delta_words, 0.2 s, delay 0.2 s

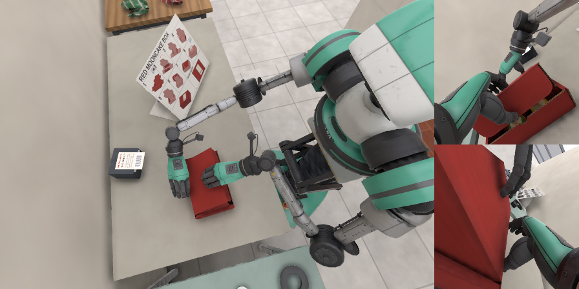R -163 802 182, -10 94 -33, 30 -29 -91, 85, tips 15 -3 124, 20 98 126, 4 97 125, -12 98 122, -28 97 106. L -30 736 197, -36 93 -6, 92 36 13, 65, tips 15 -7 125, 21 -87 125, 4 -88 125, -12 -84 121, -27 -86 109. Base. Camera 1639, -3 91 41, 100 3 0

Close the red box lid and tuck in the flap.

R down 1 tipaway 0 open 1t501500500i501499500m500500500r500500500l500500500 L right 2 down 17 near 1 tipaway 2 tipright 14 close 17t500493500i500504500m500502500r500503500l500502500 B500500500
